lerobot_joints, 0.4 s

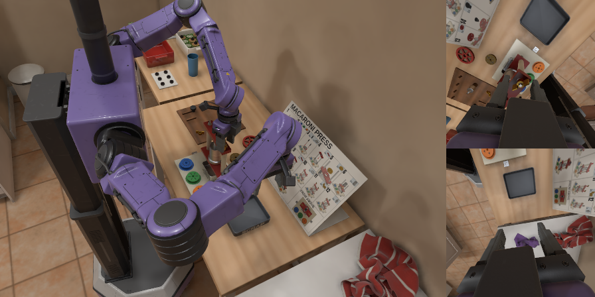R joints 141 66 47 116 -37 -106 -27, 439 -300 1108, -1 0 -100, 98 21 -1, 70. L joints 119 7 66 103 -42 -79 54, 388 -50 1024, 0 1 -100, -80 -61 -1, 46. Torso joints 813. Base. Camera 159 -769 1825, 20 64 -74, 97 -24 5
{"right_j1.pos": 141.4, "right_j2.pos": 66.0, "right_j3.pos": 47.0, "right_j4.pos": 115.6, "right_j5.pos": -37.1, "right_j6.pos": -105.7, "right_j7.pos": -26.8, "right_grip.pos": 74, "left_j1.pos": 118.5, "left_j2.pos": 7.0, "left_j3.pos": 65.8, "left_j4.pos": 103.1, "left_j5.pos": -42.4, "left_j6.pos": -78.6, "left_j7.pos": 53.9, "left_grip.pos": 49, "t1.pos": 813.4, "forward.pos": 0.0, "left.pos": 0.0, "turn_left.pos": 0.0}

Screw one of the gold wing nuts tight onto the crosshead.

{"right_j1.pos": 141.4, "right_j2.pos": 66.0, "right_j3.pos": 47.0, "right_j4.pos": 115.6, "right_j5.pos": -37.1, "right_j6.pos": -105.7, "right_j7.pos": -26.8, "right_grip.pos": 74, "left_j1.pos": 130.9, "left_j2.pos": 0.2, "left_j3.pos": 55.2, "left_j4.pos": 102.9, "left_j5.pos": -30.5, "left_j6.pos": -65.7, "left_j7.pos": 104.0, "left_grip.pos": 49, "t1.pos": 813.1, "forward.pos": 0.1, "left.pos": 0.0, "turn_left.pos": 0.0}
